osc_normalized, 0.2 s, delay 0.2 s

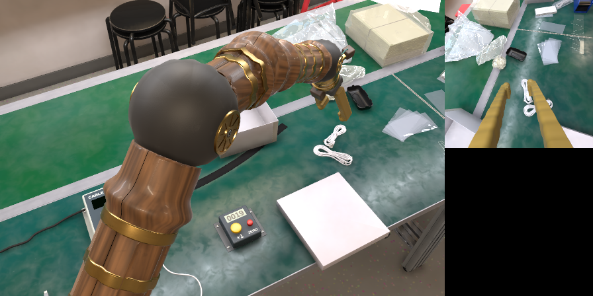R 1021 628 118, 45 24 -86, 40 -91 -4, 52. Camera 363 -54 994, 26 60 -76, 90 -43 -3

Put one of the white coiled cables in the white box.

[0.038, -0.001, -0.146, -0.007, 0.001, 0.012, 0.26]
